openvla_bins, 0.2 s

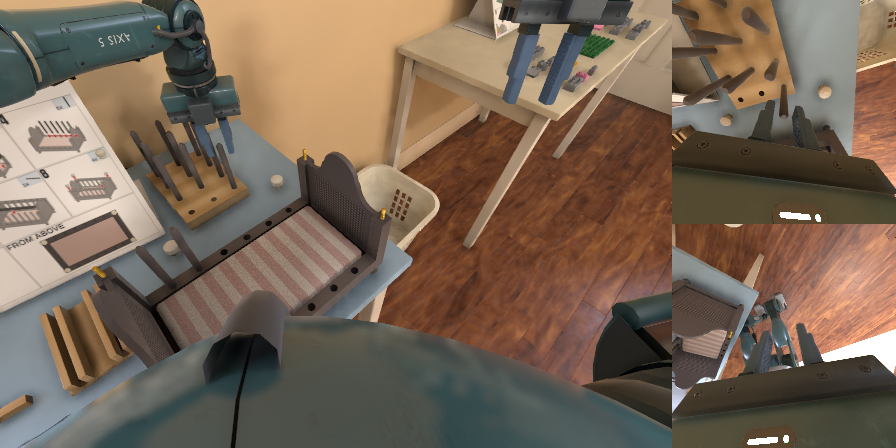R 240 -163 384, -1 79 61, 100 3 -2, 35. L -218 -144 583, 0 62 79, 97 -19 15, 26. Base. Head -12 52. Camera 503, 0 -61 -79

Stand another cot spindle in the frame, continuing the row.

128 128 128 128 128 128 80 128 133 136 128 128 128 60 128 128 128 128 128
